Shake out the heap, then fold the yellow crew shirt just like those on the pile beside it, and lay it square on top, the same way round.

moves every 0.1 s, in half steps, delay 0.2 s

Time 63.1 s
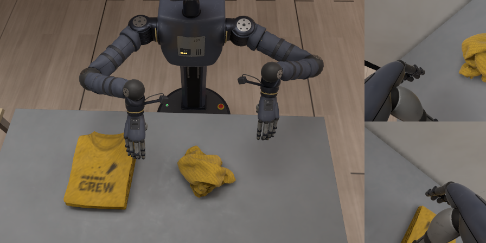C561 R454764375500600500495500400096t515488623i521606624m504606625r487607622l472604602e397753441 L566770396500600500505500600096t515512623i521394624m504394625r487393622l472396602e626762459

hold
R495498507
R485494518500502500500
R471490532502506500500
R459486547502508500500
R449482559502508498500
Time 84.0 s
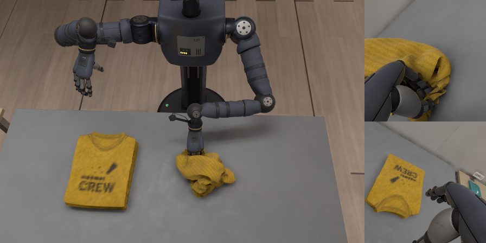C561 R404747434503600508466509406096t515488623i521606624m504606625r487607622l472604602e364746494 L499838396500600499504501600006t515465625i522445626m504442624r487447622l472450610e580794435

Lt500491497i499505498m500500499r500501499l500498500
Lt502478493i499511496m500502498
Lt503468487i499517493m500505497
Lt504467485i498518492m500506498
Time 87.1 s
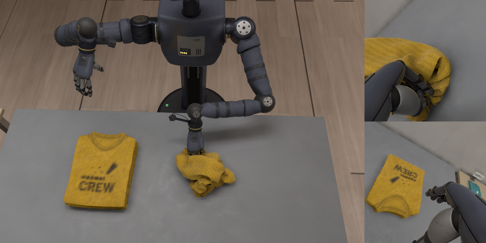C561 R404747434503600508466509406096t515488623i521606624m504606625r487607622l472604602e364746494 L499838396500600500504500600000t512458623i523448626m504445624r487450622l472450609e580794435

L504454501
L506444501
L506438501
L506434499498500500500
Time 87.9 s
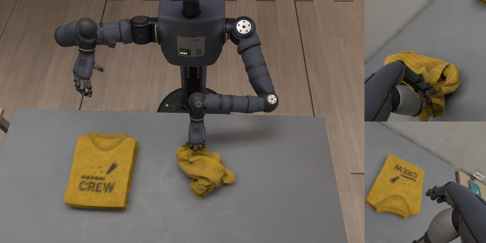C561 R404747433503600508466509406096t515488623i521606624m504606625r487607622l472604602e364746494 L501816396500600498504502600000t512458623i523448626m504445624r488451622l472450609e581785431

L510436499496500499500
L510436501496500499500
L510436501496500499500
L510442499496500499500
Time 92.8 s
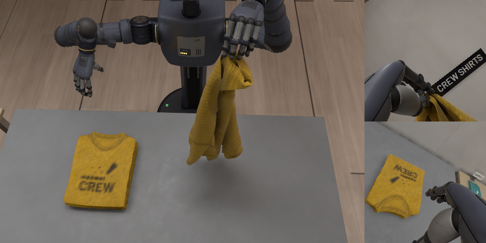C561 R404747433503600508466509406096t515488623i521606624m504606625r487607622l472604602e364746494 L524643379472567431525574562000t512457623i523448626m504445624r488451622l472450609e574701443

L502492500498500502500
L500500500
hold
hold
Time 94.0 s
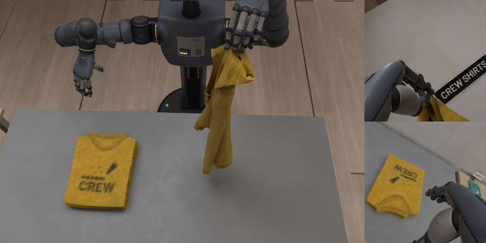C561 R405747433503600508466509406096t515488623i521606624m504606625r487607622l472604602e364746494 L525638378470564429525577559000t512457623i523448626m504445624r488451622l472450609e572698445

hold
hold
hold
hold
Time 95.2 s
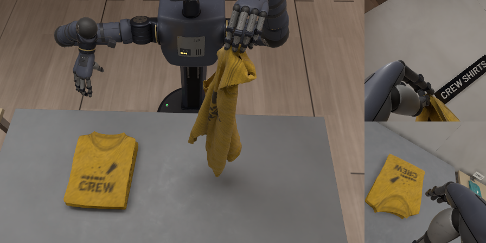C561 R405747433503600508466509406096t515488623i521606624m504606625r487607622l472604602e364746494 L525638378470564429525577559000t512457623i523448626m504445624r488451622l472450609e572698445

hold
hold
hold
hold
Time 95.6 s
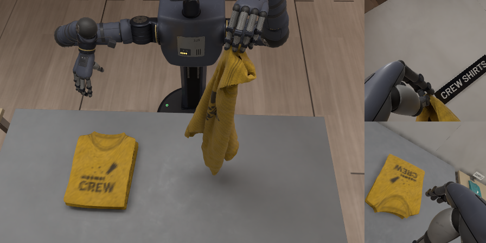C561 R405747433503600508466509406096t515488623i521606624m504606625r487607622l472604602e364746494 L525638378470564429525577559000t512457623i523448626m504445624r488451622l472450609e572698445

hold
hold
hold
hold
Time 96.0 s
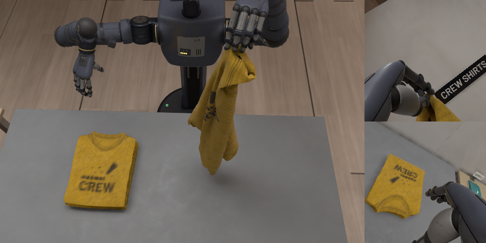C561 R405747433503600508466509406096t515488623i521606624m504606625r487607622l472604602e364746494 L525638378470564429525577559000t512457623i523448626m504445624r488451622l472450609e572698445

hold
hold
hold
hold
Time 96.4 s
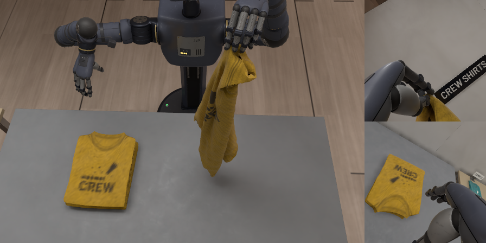C561 R405747433503600508466509406096t515488623i521606624m504606625r487607622l472604602e364746494 L525638378470564429525577559000t512457623i523448626m504445624r488451622l472450609e572698445

hold
hold
hold
hold
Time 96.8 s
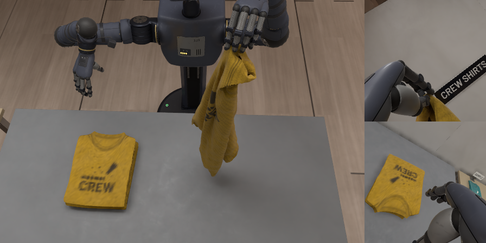C561 R405747433503600508466509406096t515488623i521606624m504606625r487607622l472604602e364746494 L525638378470564429525577559000t512457623i523448626m504445624r488451622l472450609e572698445

hold
hold
hold
hold
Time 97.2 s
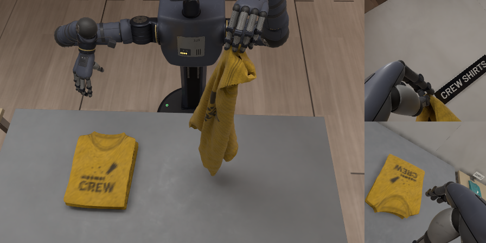C561 R405747433503600508466509406096t515488623i521606624m504606625r487607622l472604602e364746494 L525638378470564429525577559000t512457623i523448626m504445624r488451622l472450609e572698445

hold
hold
hold
hold
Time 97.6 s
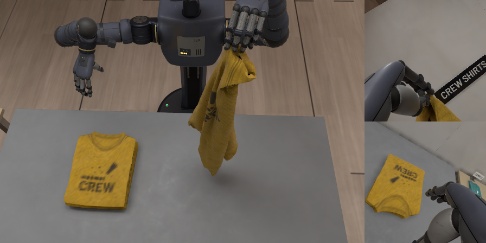C561 R405747433503600508466509406096t515488623i521606624m504606625r487607622l472604602e364746494 L525638378470564429525577559000t512457623i523448626m504445624r488451622l472450609e572698445

hold
hold
hold
hold
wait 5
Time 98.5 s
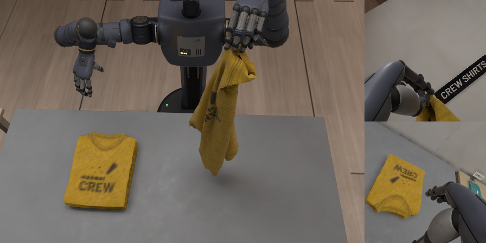C561 R405747433503600508466509406096t515488623i521606624m504606625r487607622l472604602e364746494 L525638378470564429525577559000t512457623i523448626m504445624r488451622l472450609e572698445

hold
hold
hold
hold
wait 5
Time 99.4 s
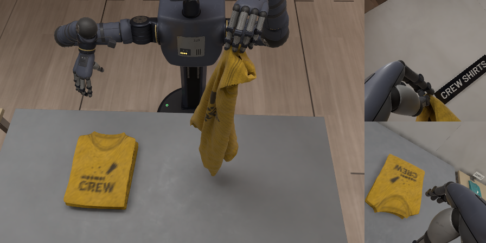C561 R405747433503600508466509406096t515488623i521606624m504606625r487607622l472604602e364746494 L525638378470564429525577559000t512457623i523448626m504445624r488451622l472450609e572698445

hold
hold
hold
hold
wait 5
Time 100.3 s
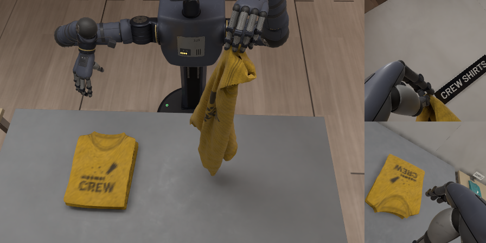C561 R405747433503600508466509406096t515488623i521606624m504606625r487607622l472604602e364746494 L525638378470564429525577559000t512457623i523448626m504445624r488451622l472450609e572698445

hold
hold
hold
hold
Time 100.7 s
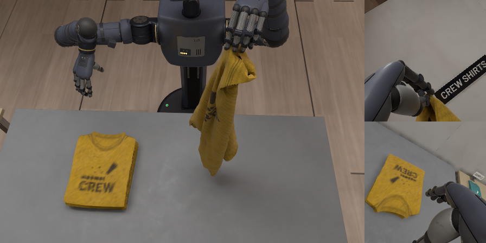C561 R405747433503600508466509406096t515488623i521606624m504606625r487607622l472604602e364746494 L525638378470564429525577559000t512457623i523448626m504445624r488451622l472450609e572698445

hold
R504494499499498494500t500506501i500494501m500493500r500493500l500495503
R511488495498498488500t500512501i500488501m500488500r500488500l500491505
R515482492496498483500t500512501i500488501m500488500r500488500
R521476491495498477500t500509500i500493500m500494500r500494500l501494503
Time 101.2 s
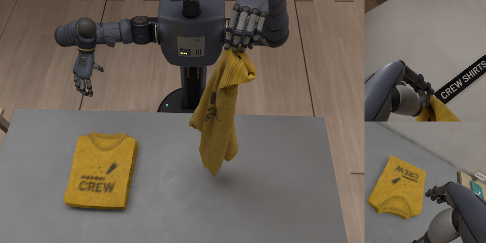C561 R405746433506600508467509406096t515491624i521602625m504603625r488603622l472602604e364746494 L525638378470564429525577559000t512457623i523448626m504445624r488451622l472450609e572698445

R526470488492498473500t500509501i500496500m500498500r500494500l501495502
R530466486490498468500t500503500m500497500r500497500l500498501
R530466486493496467500t500508500i500496500r500496500l500498501
R530466486493496467500t501518499i500491501m500494500
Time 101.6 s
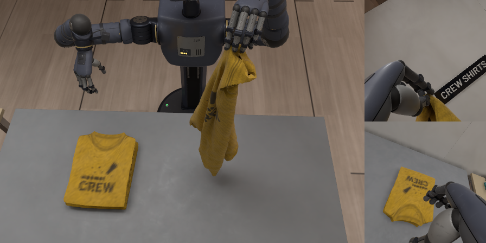C561 R411741430524597503470510405074t515504625i521591626m504594625r488592622l473593608e364746493 L525638378470564429525577559000t512457623i523448626m504445624r488451622l472450609e572698445

R533468484493498467500t500501500i500499500m500499500r500499500
R533468484491498466500t500494500m500499500
R531466484491496466500
R530468486493496467500
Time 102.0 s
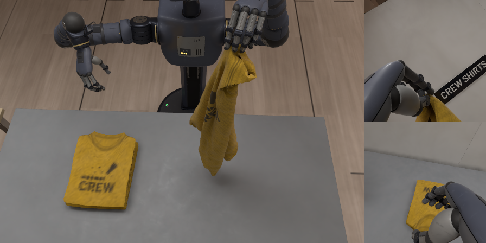C561 R419733427548588499476512404060t515513625i521586626m504590625r488590622l472592608e364746493 L525638378470564429525577559000t512457623i523448626m504445624r488451622l472450609e572698445

R532468486493496467500
R533468484491498466500t500499500
R533470484491498466500
R533470484493496467500
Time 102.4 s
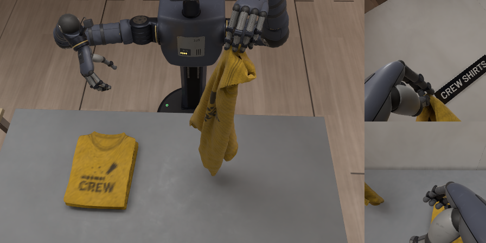C561 R427725423568573495482511402070t515505625i521589626m504590625r488590622l472592608e364747493 L525638378470564429525577559000t512457623i523448626m504445624r488451622l472450609e572698445

R533470484493496467500
R533470484493498467500
R532470486493498467500
R533470484491496466500
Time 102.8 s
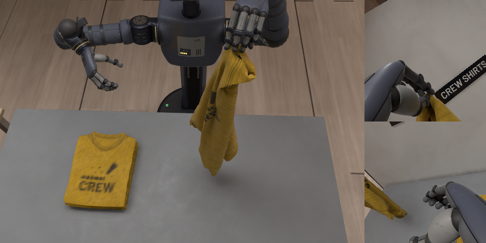C561 R435718419585553494487509401070t515505625i521589626m504590625r488590622l472592608e364748493 L525638378470564429525577559000t512457623i523448626m504445624r488451622l472450609e572698445

R534470485491496464500
R534470485493498465500e500502500
R534470485493498467500
R534470485492498469500
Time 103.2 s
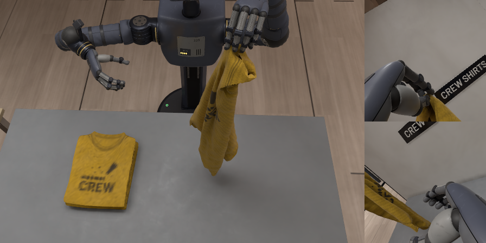C561 R443710416596529493491506401070t515505625i521589626m504590625r488590622l472592608e364750492 L525638378470564429525577559000t512457623i523448626m504445624r488451622l472450609e572698445

R532474486492496471500
R526478488494498473500
R520484491495498479500
R515488496496498487500
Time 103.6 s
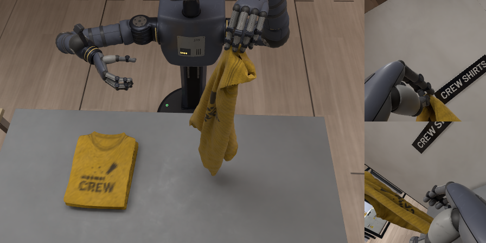C561 R450703412600505495495501400070t515505625i521589626m504590625r488590622l472592608e364751489 L525638378470564429524577559000t512457623i523448626m504445624r488451622l472450609e572698445

R508494499499500494500
hold
R500500500
hold
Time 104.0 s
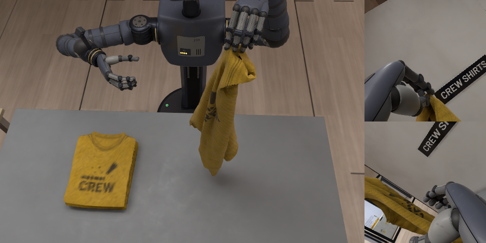C561 R453700411600497495495500400070t515505625i521589626m504590625r488590622l472592608e365752487 L525638378470564429525577559000t512457623i523448626m504445624r488451622l472450609e572698445

Rt500503500i500496500m500496500r500496500l500496501
R502504500500502500500t500504500m500495500r500495500l500495501 L498502500500498500500
R506508499502504502500i500496500m500495500 L496504497498494500500
R510514499501508504500i500499500m500499500 L495508495496490499500
R512518500501510506500t500512500i500494500m500497500 L491512495496488499500
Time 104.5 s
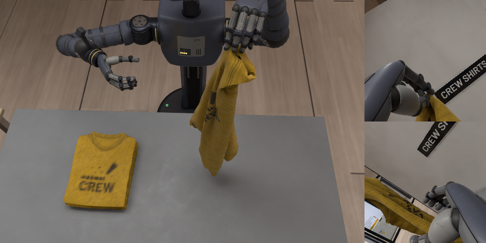C561 R453701411600497494494500400064t515507625i521586626m504586625r488586622l472588609e365752487 L524638378471564429524577560000t512457623i523448626m504445624r488451622l472450609e572698445

R514522500503512508500t500502500i500498500m500499500 L489516492498484500500
R518524499503514508500t500510499i500494499m500496499 L489518490498482500500
R518526499503514508500t500495500i500503500m500501500 L487518490496482499500
R519526497503514508500i500503500m500501500 L487518490496482501500
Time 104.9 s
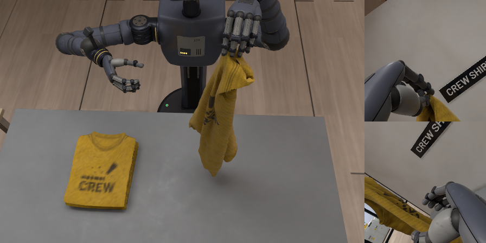C561 R456706410599502486486502401054t515514625i521582626m504584625r488585622l472587609e365750488 L523641376479562425518578560000t512457623i523448626m504445624r488451622l472450609e573700443

R519526497503514508500 L487518490496482501500
R520526499505514509500 L488518488496482499500e494502499
R520526499505514509500 L487516490496482499500
R518526499503514508500e506488487 L487516492496482499500
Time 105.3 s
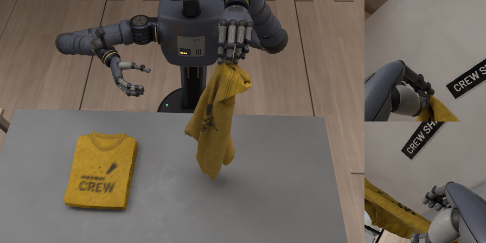C561 R460712409597509476475503403059t515510625i521584625m504584625r488585622l472587609e365749487 L520645373490560421509580559000t512457623i523448626m504445624r488451622l472450609e572702442

R518526499503514508500e504492484 L487518490496482499500
R518526499503514508500e507496477 L486518488496482499500
R519526497503514508500e510494473 L488518488496482499500
R521526497503514508500 L487518490496482499500
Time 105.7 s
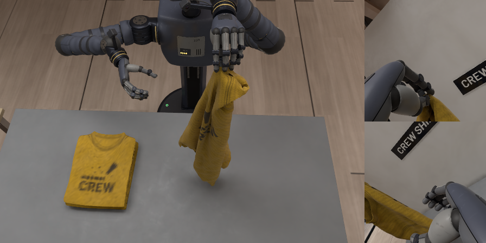C561 R464718408593516466465503407060t515510625i521584625m504584625r488585622l472587609e366748483 L518649371501557418501582557000t512457623i523448626m504445624r488451622l472450609e569702441

R520526499503512508500 L487518490496482499500
R520526499503512508500 L487516490494482499500
R519526497503514508500 L487518490496482499500
R519526497503514508500 L488518488496482501500
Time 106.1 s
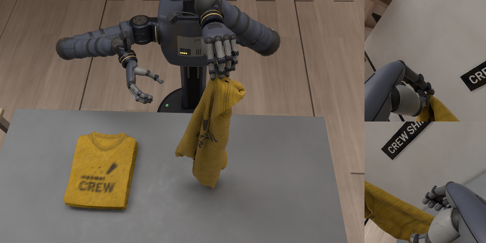C561 R468724407587523457455503411060t515510625i521584625m504584625r488585622l472587609e369747477 L515653368513555417494584554000t512457623i523448626m504445625r488451622l472450609e565703440

R521526497505514509500 L488518488496482501500
R521526497505514509500 L487516490496482499500
R518524499503512508500 L487516490496484499500
R514520500501512506500 L489514490496486499500
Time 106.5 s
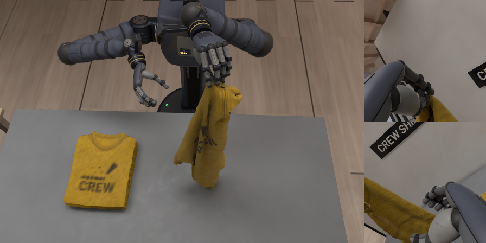C561 R472730406580529448446502416060t515510625i521584625m504584625r488585622l472587609e373745468 L513657366524552418486585550000t512457623i523448626m504445625r488451622l472450609e559703439

R512514500501508506500 L493510495498488500500t507474487
R508510499501506504500 L496506497498492500500
R504506501 L498502500
hold
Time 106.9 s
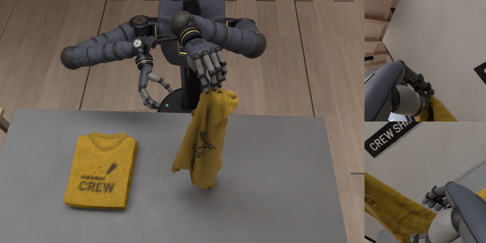C561 R475735405575534443439500420060t515510625i521584625m504584625r488585622l472587609e378743461 L511660364532550420481587546000t512457623i523448626m504444625r488451622l472450609e553704438

hold
hold
hold
hold
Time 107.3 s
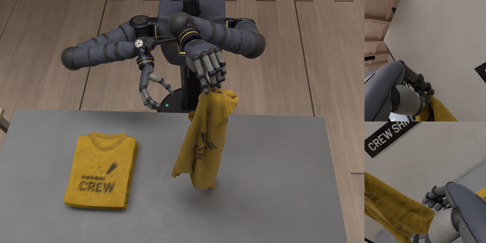C561 R475735405574534442439500421060t515510625i521584625m504584625r488585622l472587609e379743460 L511660364533550420481587546000t512457623i524448626m504444625r488451622l472450609e553704438

hold
hold
hold
hold
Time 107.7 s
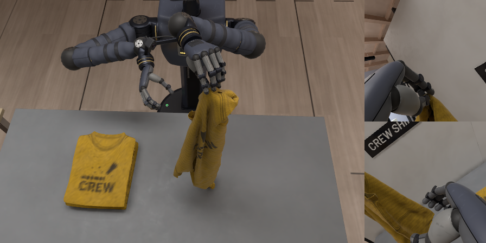C561 R475735405574534442439500421060t515510625i521584625m504584625r488585622l472587609e379743460 L511660364533550420481587546000t512457623i524448626m504444625r488451622l472450609e553704438

hold
hold
hold
hold
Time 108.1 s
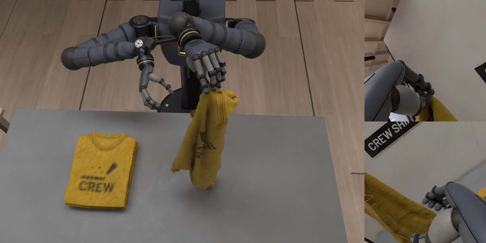C561 R475735405574534442439500421060t515510625i521584625m504584625r488585622l472587609e379743460 L511660364533550420481587546000t512457623i524448626m504444625r488451622l472450609e553704438

hold
hold
hold
hold
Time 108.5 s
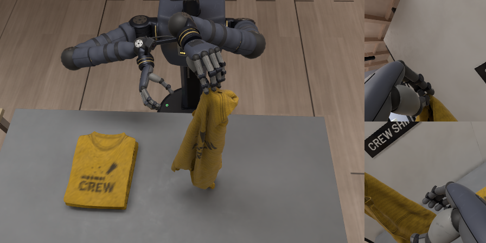C561 R475735405574534442439500421060t515510625i521584625m504584625r488585622l472587609e379743460 L511660364533550420481587546000t512457623i524448626m504444625r488451622l472450609e553704438

hold
hold
hold
hold
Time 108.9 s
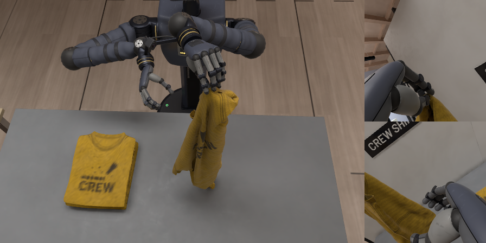C561 R475735405574534442439500421060t515510625i521584625m504584625r488585622l472587609e379743460 L511660364533550420481587546000t512457623i524448626m504444625r488451622l472450609e553704438

hold
hold
hold
hold
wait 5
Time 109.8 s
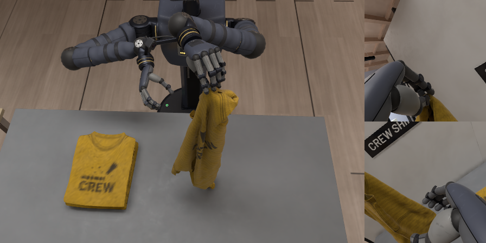C561 R475735405574534442439500421060t515510625i521584625m504584625r488585622l472587609e379743460 L511660364533550420481587546000t512457623i524448626m504444625r488451622l472450609e553704438

hold
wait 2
R510504497500502500500
R523510493500506500500
R536518487500510500500e543488454
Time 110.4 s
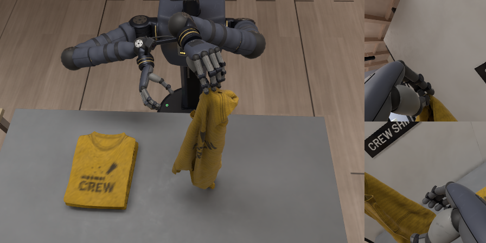C561 R475735405574534442438500421060t515510625i521584625m504584625r488585622l472587609e379743460 L511660364533550420481587546000t512457623i524448626m504444625r488451622l472450609e553704438

R547524480498512500500
R554526475498514498500
R559530472498516498500
R557530468498518498500e583490443
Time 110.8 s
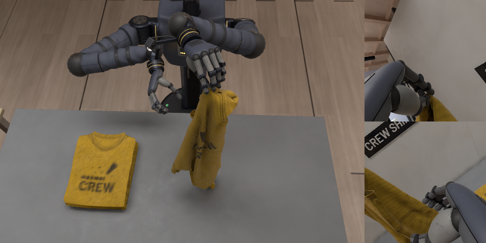C561 R484740402570533436433500426060t515510625i521584625m504584625r488585622l472587609e388741450 L511660364533550420481587546000t512457623i524448626m504444625r488451622l472450609e553704438

R556528463498518498500e583470457
R554524463498516500500e577460469
R552522461498514500500e572456478
R547522456e560456488
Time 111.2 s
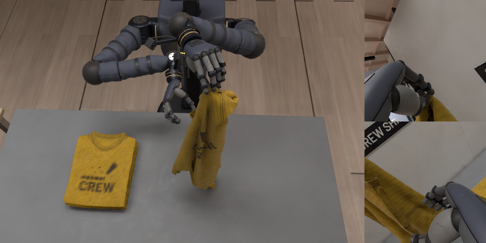C561 R496746393561531427424500436060t515510625i521584625m504584625r488585622l472587609e406738438 L511660364533550420481587546000t512457623i524448626m504444625r488451622l472450609e553704438

R541520451e547462495
R535516452e537482493
R529514456502500500500e532504490
R521510467e521506493
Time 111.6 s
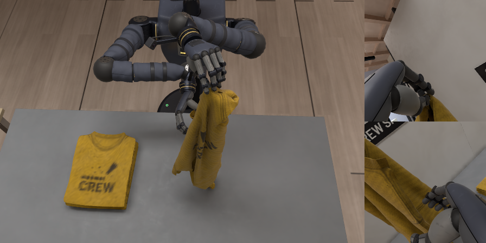C561 R506751383558530424420500439060t515510625i521584625m504584625r488585622l472587609e420729434 L511660364533550420481587546000t512457623i524448626m504444625r488451622l472450609e553704438

R513506478e513504496
R506502489
hold
hold
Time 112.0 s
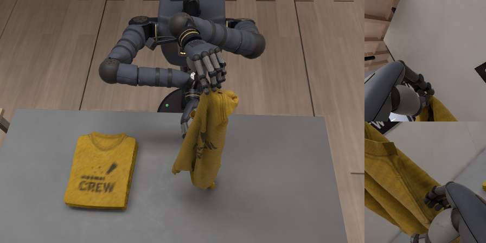C561 R510753376558531424420500439060t515510625i521584625m504584625r488585622l472587609e425730433 L511660364533550420481587546000t512457623i524448626m504444625r488451622l472450609e553704438

hold
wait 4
R500500498i500498500m500498500r500498500l500498500
R501500496t500504500i500495500m500495500r500495500l500495500
R503500494
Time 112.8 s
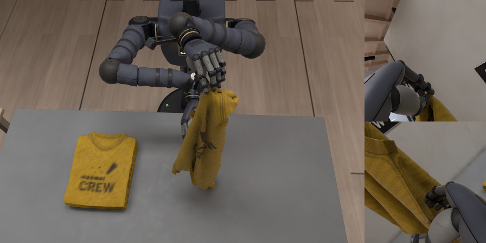C561 R510753376558531424420500439060t515510625i521584625m504584625r488585622l472587609e425730433 L511660364533550420481587546000t512457623i524448626m504444625r488451622l472450609e553704438

R503500496i500495500m500495500r500495500l500496500
R503500496t500503500i500495500m500495500r500495500l500495500
R501500496t500504500i500495500m500495500r500495500
Ri500495500m500495500r500495500l500495500
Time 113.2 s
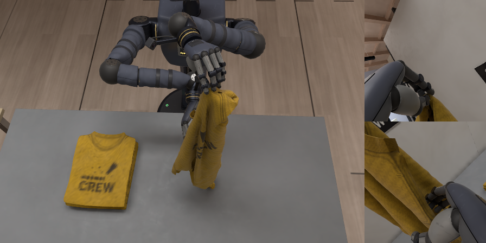C561 R510753375558531424420500439051t515513625i521579625m504579625r488579622l472581609e426730432 L511660364533550420481587546000t512457623i524448626m504444625r488451622l472450609e553704438

Rt500504500i500495500m500495500r500495500l500495500
R500500500t500505500i500495500m500495500r500495500l500495500
Rt500505500i500495500m500495500r500495500l500495500
Rt500505500i500495500m500495500r500495500l500495500
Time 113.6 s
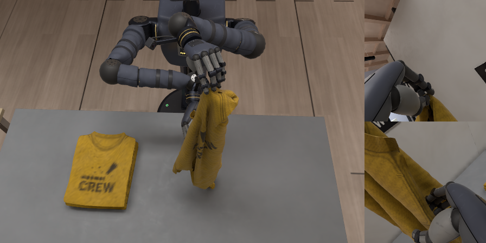C561 R511753374558531424420500439040t515517625i521572625m504572625r488573622l472575609e426730432 L511660364533550420481587546000t512457623i524448626m504444625r488451622l472450609e553704438

Rt500506500i500495500m500495500r500495500l500495500
Rt500506500i500495500m500495500r500495500l500495500
Rt500506500i500495500m500495500r500495500l500495500
Rt500506499i500495500m500495500r500495500l500495500
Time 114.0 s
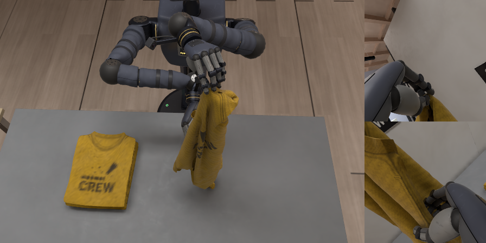C561 R511753374558531424420500439028t515524625i521566625m504566625r488567622l472569609e426730432 L511660364533550420481587546000t512457623i524448626m504444625r488451622l472450609e553704438

Rt499506499i500495500m500495500r500495500l500494500
Rt499505500i500495500m500495500r500495500l500494500
Rt500504500i500494500m500495500r500495500l501494500
Rt500504500i500494500m500495500r500495500l501494500
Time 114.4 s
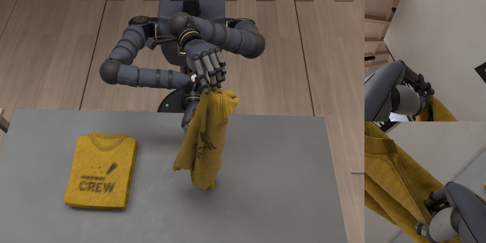C561 R511753374558531424420500439014t515531624i521560626m504560625r488561622l472562609e426730432 L511660364533550420481587546000t512457623i524448626m504444625r488451622l472450609e553704438

Rt500505500i500494500m500495500r500495500l500494500
Rt500505500i500494500m500495500r500494500l500495500
Rt500505500i500494499m500495500r500494500l500494500
Rt500505500i500494499m500495500r500494500l500495500
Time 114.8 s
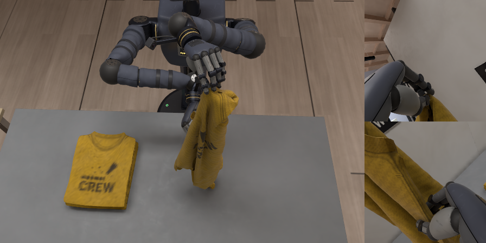C561 R511753374558531424420500439003t515536624i521554626m504554625r488555622l472555609e426730432 L511660364533550420481587546000t512457623i524448626m504444625r488451622l472450609e553704438

Rt500506500m500494500r500495500
Rt500508499m500495499
Rt501516495i499492497m500495497
Rt503528489i498486494m501492495
